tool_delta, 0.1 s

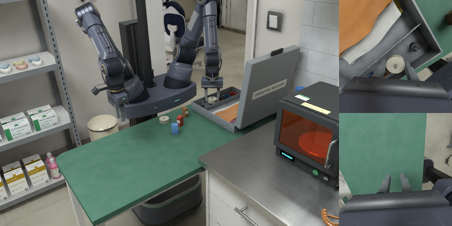R -248 644 1162, 0 100 0, -54 0 84, 27. L 184 763 1520, 0 100 0, -98 0 19, 51. Base. Camera 804, -3 48 88, 100 6 0

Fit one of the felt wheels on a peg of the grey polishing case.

R500500500 L500500500500500500515 B500500500
